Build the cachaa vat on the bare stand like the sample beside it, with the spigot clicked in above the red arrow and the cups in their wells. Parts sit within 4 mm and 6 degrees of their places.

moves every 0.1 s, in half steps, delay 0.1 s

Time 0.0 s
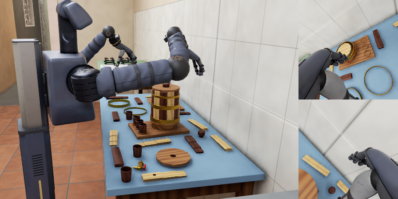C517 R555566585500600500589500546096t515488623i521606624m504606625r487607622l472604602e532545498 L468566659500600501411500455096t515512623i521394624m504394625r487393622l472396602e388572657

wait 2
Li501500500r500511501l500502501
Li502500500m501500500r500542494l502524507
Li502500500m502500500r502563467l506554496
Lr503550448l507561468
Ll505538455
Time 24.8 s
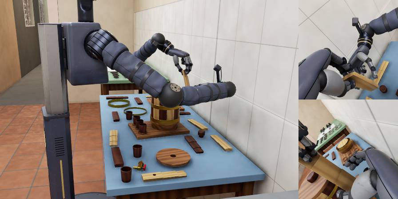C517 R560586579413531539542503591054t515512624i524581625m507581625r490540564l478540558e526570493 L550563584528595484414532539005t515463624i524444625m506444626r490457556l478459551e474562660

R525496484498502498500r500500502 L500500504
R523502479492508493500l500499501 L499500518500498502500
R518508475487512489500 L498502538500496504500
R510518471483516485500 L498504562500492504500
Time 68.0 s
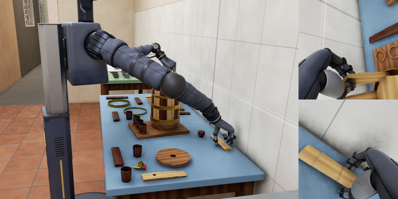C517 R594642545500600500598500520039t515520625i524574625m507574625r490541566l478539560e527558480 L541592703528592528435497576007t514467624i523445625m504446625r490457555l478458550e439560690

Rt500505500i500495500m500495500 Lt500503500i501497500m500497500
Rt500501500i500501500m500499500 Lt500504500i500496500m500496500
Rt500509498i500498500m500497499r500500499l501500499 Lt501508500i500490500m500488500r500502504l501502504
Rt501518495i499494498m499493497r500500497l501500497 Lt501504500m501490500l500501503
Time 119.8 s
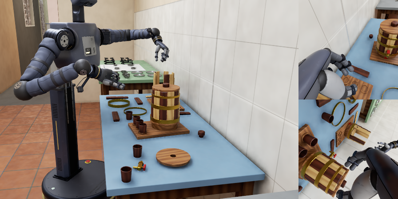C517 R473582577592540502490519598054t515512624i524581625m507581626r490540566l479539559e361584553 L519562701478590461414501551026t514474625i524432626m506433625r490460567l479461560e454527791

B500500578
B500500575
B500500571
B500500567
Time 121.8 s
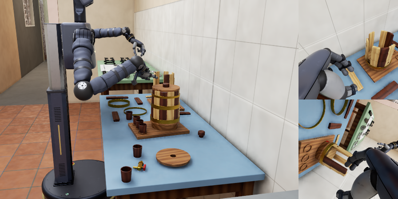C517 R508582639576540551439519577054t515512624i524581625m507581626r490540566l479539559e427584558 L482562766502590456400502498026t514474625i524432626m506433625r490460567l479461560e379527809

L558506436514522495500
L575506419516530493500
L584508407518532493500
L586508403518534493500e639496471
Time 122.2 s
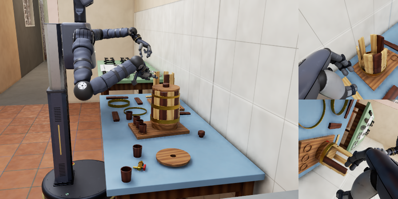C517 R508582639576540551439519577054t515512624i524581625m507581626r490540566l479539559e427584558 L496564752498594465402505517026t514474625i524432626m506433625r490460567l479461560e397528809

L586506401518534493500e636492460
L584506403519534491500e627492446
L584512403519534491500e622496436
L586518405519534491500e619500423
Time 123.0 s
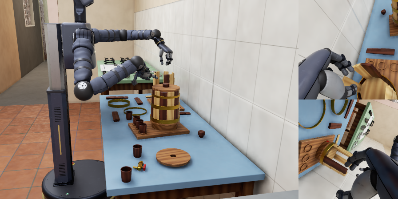C517 R508582639576540551439519577054t515512624i524581625m507581626r490540566l479539559e427584558 L532572713497600494423502564026t514474625i524432626m506433625r490460567l479461560e450528783

L541542453510518495500e540520439
L524532474506510496500
L511520489
L502512500500502498500
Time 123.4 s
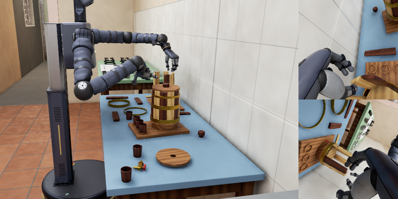C517 R509582639576540551439519577054t515512624i524581625m507581626r490540566l479539559e427584558 L540580704500600501431499573026t514474625i524432626m506433625r490460567l479461560e460531769

hold
hold
hold
L500498500
hold
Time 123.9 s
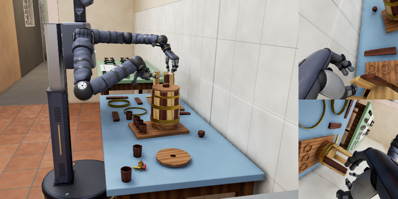C517 R508582639576540551439519577054t515512624i524581625m507581626r490540566l479539559e427584558 L540581704500600500432500573026t514474625i524432626m506433625r490460567l479461560e461532769

hold
L500498502
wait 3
L500506500t501494500i499506500m500504501
L500512500
L500524498t500494500i500507500m500505500
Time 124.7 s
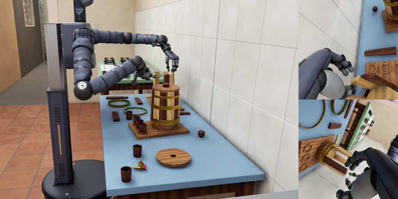C517 R508582639576540551439519577054t515512624i524581625m507581626r490540566l479539559e427584558 L540581704500600500432500573021t515471625i524435626m506435626r490460567l479461560e461532769

L500532498500498498500t500495500i500507500m500506500
L500538500t500495500i500507500m500506500
L500536502t500495500i500507500m500506500
L500526500t500499500m500506500
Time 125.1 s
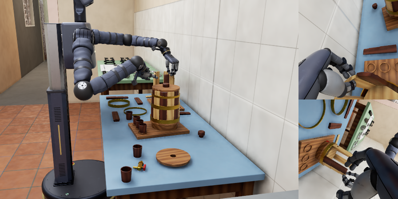C517 R508582639576540551439519577054t515512624i524581625m507581626r490540566l479539559e427584558 L540588704501600500431501572008t515466625i524443626m506442626r490460567l479461560e460536769

L500518500t500497499i499504499m500502499
L500510500t501488496i498506497m500504497r500500498l500500499
Lt502479493i498509496m499506496r500500497l500500497
Lt503475490i498512495m499509495r500500497l501500497
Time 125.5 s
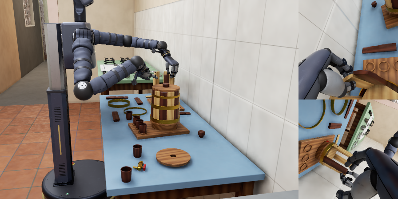C517 R508582639576540551439519577054t515512624i524581625m507581626r490540566l479539559e427584558 L540591704501600500431501572006t515465625i524445626m506444625r490460566l479461559e460538769

Lt503477491r500500497
Li497512495r500500497l501499497
Lr500500497
Lr500500497l500500498
L500498502r500500497l500500498
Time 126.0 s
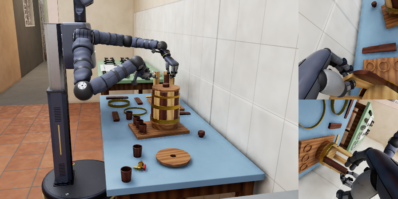C517 R508582639576540551439519577054t515512624i524581625m507581626r490540566l479539559e427584558 L540591704501600500431501572005t515464624i525445626m506444625r490460561l479460555e460538769

L500496502
L500490500
L500484498m500509496r500499498l500499498
L502482496
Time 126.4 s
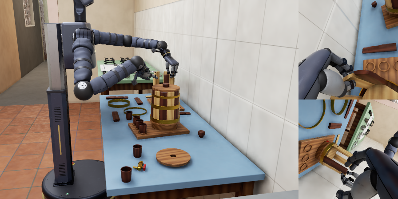C517 R508582639576540551439519577054t515512624i524581625m507581626r490540566l479539559e427584558 L540590704501600500431500572005t515464624i525445626m506444625r490460559l479460553e460538769

L504484494502500500500
L505486490502500502500r500499499l500499499
L507490488502500502500
L509494485502500502500
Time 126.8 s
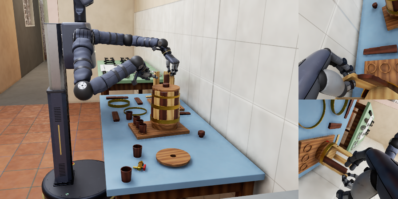C517 R508582639576540551439519577054t515512624i524581625m507581626r490540566l479539559e427584558 L541587702500600501431499572005t515464624i525445626m507444625r490459557l478459551e461536767

L507496486504498500500i497513495r499498499
L505498490
L504498494
L502500498
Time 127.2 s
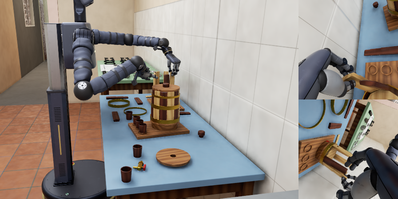C517 R508582639576540551439519577054t515512624i524581625m507581626r490540566l479539559e427584558 L543587700500600503430498572005t515464624i525445626m507443626r490457556l478458551e463535764

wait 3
Lt504478491
hold
L498502500
Le502494500
hold
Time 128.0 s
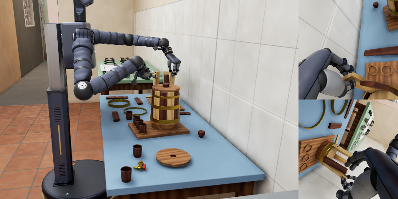C517 R508582639576540551439519577054t515512624i524581625m507581626r490540566l479539559e427584558 L543587700500600503430498572005t515464624i526445626m507443626r490457556l478458551e463535764

hold
hold
L498502498498500496500
L494506496494498494500t505478492m499510495
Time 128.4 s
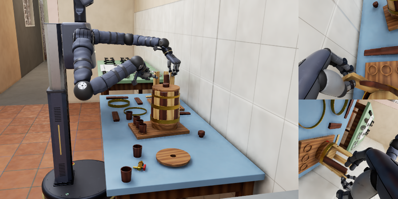C517 R508582639576540551439519577054t515512624i524581625m507581626r490540566l479539559e427584558 L543587700500600503430498572005t515464624i526445626m507443626r490457556l478458551e463534764

L492510496494498494500
L492512498496498494500
L492510500t505478491i495514494
L492508506
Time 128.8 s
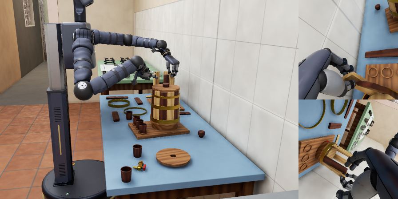C517 R508582639576540551439519577054t515512624i524581625m507581626r490540566l479539559e427584558 L542589699505600500429504571005t516464624i526445626m507443626r490457556l478458551e462536767

L494510506
L496510504
L498512502
L500518498
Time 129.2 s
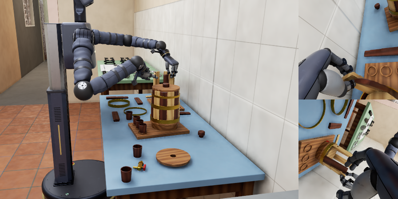C517 R508582639576540551439519577054t515512624i524581625m507581626r490540566l479539559e427584558 L540590700505600500429504571005t516464624i524444626m507443625r490457556l478458551e461537768

L502524498
L504530498500500500500
L504530498
L504520498t503477491i498512495
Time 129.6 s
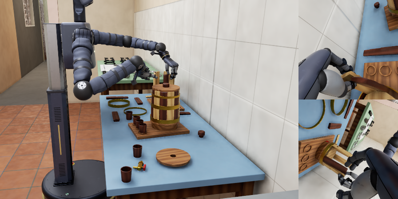C517 R508582639576539551439519577054t515512624i524581625m507581626r490540566l479539559e427584558 L541594700505600499429504571005t517465625i523446626m507444625r490457556l478458551e461539768

hold
hold
L502516498
hold
L504502500500500500500
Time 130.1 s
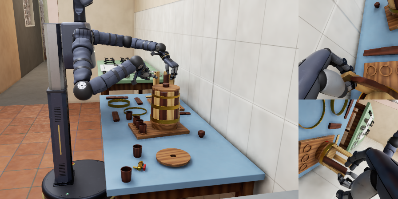C517 R508582639576539551439519577054t515512624i524581625m507581626r490540566l479539559e427584558 L541594700506600499429505571005t517466625i524446625m507445624r490457556l478458550e461539767

Lt502476491i497510496m499507497
hold
hold
hold
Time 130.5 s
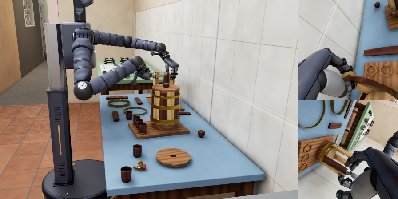C517 R508582639576540551439519577054t515512624i524581625m507581626r490540566l479539559e427584558 L541593700506600499429504571005t517465625i524446626m507445625r490457556l478458551e461539768

hold
L502500500
hold
Lt501476491
hold
Lt500480493i498509497m499507497
L502502498t500491498i499504499m499503499
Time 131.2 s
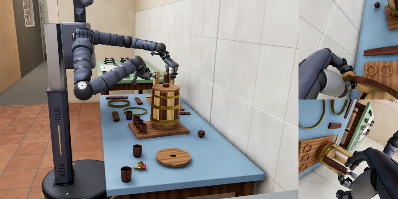C517 R508582639576540551439519577054t515512624i524581625m507581626r490540566l479539559e427584558 L541593700506600499429505571006t517466625i523445626m507444625r490457556l478458550e461539768

Lt500501500i500499500m500499500
Lt500502500i500498500m500498500
Lt501502500i500497500m501497500
Lt501503500i500496500m500496500
Lt500509499i500488500m500490500r500501504l500501503
Lt499518498i500481499m500483500
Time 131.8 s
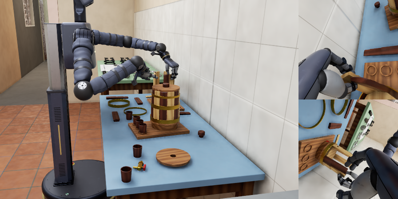C517 R508582639576540551439519577054t515512624i524581625m507581626r490540566l479539559e427584558 L541594700506600499429505571015t517470625i523441626m507440625r490457556l478458551e461539768

Lt498518499i500479499m500480500r500502507l501502506
Lt499511500i500486500l501501503
Lm499493500r500499503
Lr500500502l500500502
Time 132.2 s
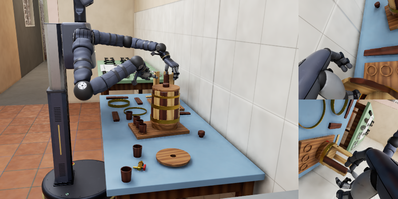C517 R508582639576540551439519577054t515512624i524581625m507581626r490540566l479539559e427584558 L541594700506600499429505571052t515488624i523420625m507420625r490459563l479460556e461539768

Lt500499500r500500502
Lr500501502
Ll500500502
L500506500
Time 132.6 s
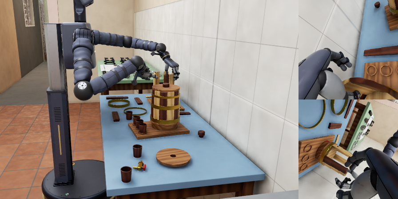C517 R508582639576540551439519577054t515512624i524581625m507581626r490540566l479539559e427584558 L541594700506600499429505571054t515488624i523418626m506419625r490459565l478460558e461539768

L498512498r500500501
L498508498
L498494498
L496478500500498502500
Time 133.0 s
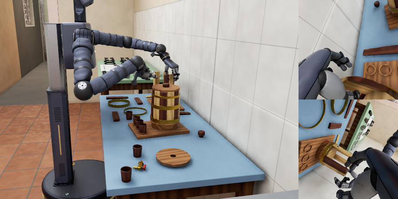C517 R508582639576540551439519577054t515512624i524581625m507581626r490540566l479539559e427584558 L541595700505600499429504571054t515488624i523418626m506419625r490460566l478460559e461540768

L490464503500496502500
L474452508498492500500
L457444513494486500500
L431444520492480502500
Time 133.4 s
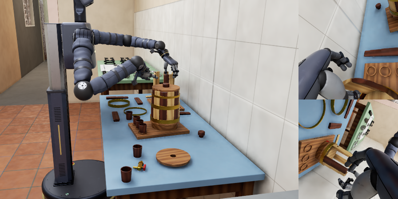C517 R509582639576540551439519577054t515512624i524581625m507581626r490540566l479539559e427584558 L538588700505600499427504568054t515488624i523418626m506419625r490460566l478460559e459536770

L411448523492474504500e450462569
L395460522490468507500
L387472519490466507500
L385492513488466507500
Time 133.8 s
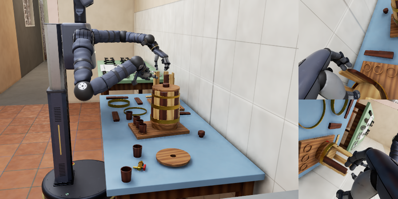C517 R508582639576540551438519577054t515512624i524581625m507581626r490540566l479539559e427584558 L521578704504600493416507553054t515488624i523418626m506419625r490460566l478460559e449529784

L388514507488466507500
L396542502490466507500
L408566500490468507500
L426588499490468507500
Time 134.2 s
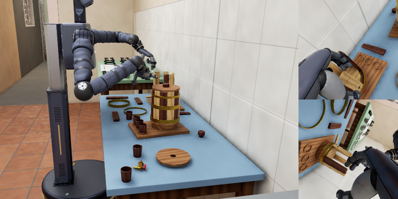C517 R508582639576539551438519576054t515512624i524581625m507581626r490540566l479539559e427584558 L497580706503599486405507530054t515488624i523418626m506419625r490460566l478460559e438533794

L442602502488466507500e478568501
L459612511488466505500
L473616518490466505500
L483616525490468505500
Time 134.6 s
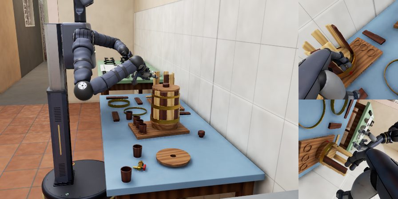C517 R508582639576540551439519577054t515512624i524581625m507581626r490540566l479539559e427584558 L484600706503598478400505505054t515488624i523418626m506419625r490460566l478460559e432547795

L492610533490470505500e462556498
L496596532492474502500e470540498
L498576528496480502500
L499552518498488502500
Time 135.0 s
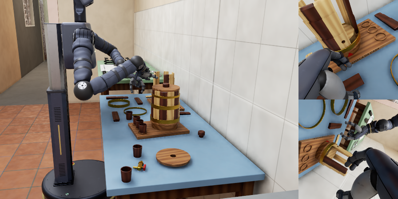C517 R508582639576540551439519577054t515512624i524581625m507581626r490540566l479539559e427584558 L482623712506596472402501483054t515488624i523418626m506419625r490460566l478460559e425560795

L501530510
L502514502
L500504500
hold
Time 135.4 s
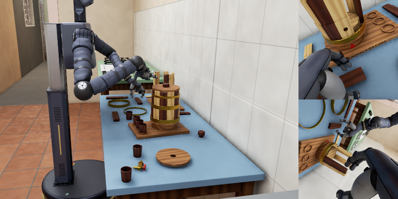C517 R508582639576540551439519577054t515512624i524581625m507581626r490540566l479539559e427584558 L481632714506596472403500477054t515488624i523418626m506419625r490460566l478460559e422564794

hold
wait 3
L502498498
hold
hold
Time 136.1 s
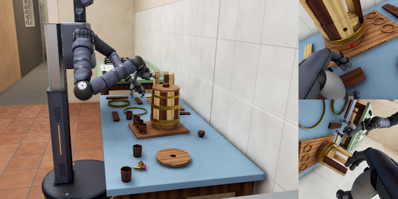C517 R508582639576540551439519577054t515512624i524581625m507581626r490540566l479539559e427584558 L482631714506596472403500477054t515488624i523418626m506419625r490460566l478460559e422564794

hold
L501496510504500502500
L501492524512498503500
L502490540522498505500
L503492550530500506500
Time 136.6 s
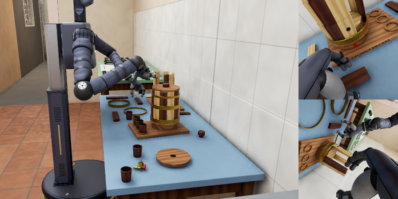C517 R508582639576540551439519577054t515512624i524581625m507581626r490540566l479539559e427584558 L482630718505597478403500477054t515488624i523418626m506419625r490460566l478460559e423562794

L501498550531500508500
L501504544526500506500e514486499
L502510528518500503500
L501512514508500502500
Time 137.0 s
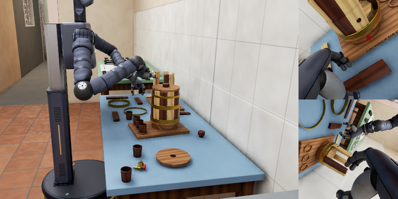C517 R508582639576540551439519577054t515512624i524581625m507581626r490540566l479539559e427584558 L482630729501600498403500477054t515488624i523418626m506419625r490460566l478460559e425559795

hold
L500502502
hold
hold
L500508500t500496500i500504500m500504500
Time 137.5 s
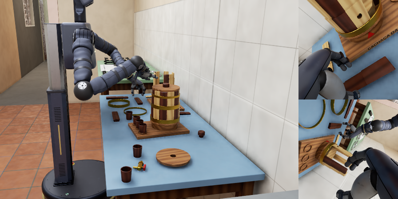C517 R508582639576540551439519577054t515512624i524581625m507581626r490540566l479539559e427584558 L482632730500600500403500477054t515488624i523418626m506419625r490460566l478460559e425559795

L500516498i500502500m500502500l501500500
L500524498t500489499i500505499m500505499r500500498l501500498
L500530498t500498500i500502500m500502500r500500499l501500500
L500532500t500491499i500506499m500506499r500500498l500500499
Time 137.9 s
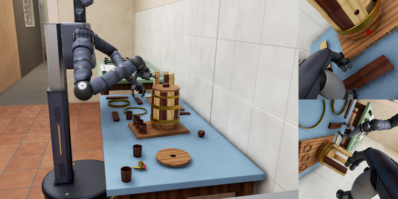C517 R508582639576540551439519577054t515512624i524581625m507581626r490540566l479539559e427584558 L482636729500600500403500477043t516480624i523423625m506423625r490460565l479460558e426561794

L500528500t499504500i501500500m500500501r500500501l500501501
L498522500i500499500
L500516500l500500501
Lm500499500
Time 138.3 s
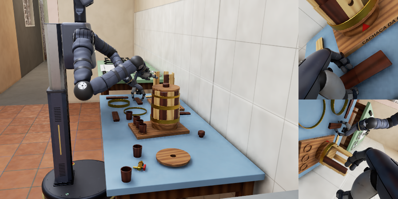C517 R508582639576540551439519577054t515512624i524581625m507581626r490540566l479539559e427584558 L482641729500600500403500477044t515482624i524424625m506424626r490460566l479461559e425564792

L500502500
hold
hold
R496490500500502504500t500509500i500492500m500491500 Lt500495501i500505500m500505500
R492476498501504510500t500512500i500488500m500488500
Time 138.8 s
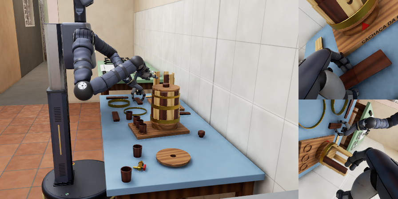C517 R508582639576540551439519577053t515513624i524581625m507581626r490540566l479539559e427584558 L482642729500600500403500477045t515484624i523423625m506423625r490460566l478461560e425564792

R486456497501506518500t499512500i500488500m500489500 Lt500495500m500505500
R482442495500510526500t500504500i500498500m500498499 Lt500495500i500505500m500505500
R478428497500514532500i500498500m500498500 Lt500495500m500505500
R476418499500516538500t500501500i500498500m500497500 Lt500499500i501500500m500501500
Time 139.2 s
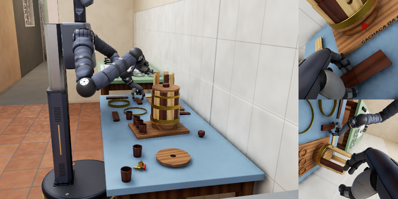C517 R505572638572551547441510580031t515524624i524570625m507570625r490540566l479539559e431579555 L482642729500600500403500477035t515479625i523429625m506429626r490460566l478461560e425564792

R474418502500518540500t501510498i499493499m499493499r500500498l500500498 Lt501491498i500502499m500504498r500500499l501500499
R476422505500520540500t500503500i500498500m500498500r499500500l500499500 Lt502482495i499507498m500507497r500500497l501500497
R481430511498522538500t500499500i500501500m500502500r500500501l500500501 L500498500t502477494i498510498m500510496
R483434515498522538500t499496501r500500501l500500501 L500494500t502479495r500500497l501500497e506492500
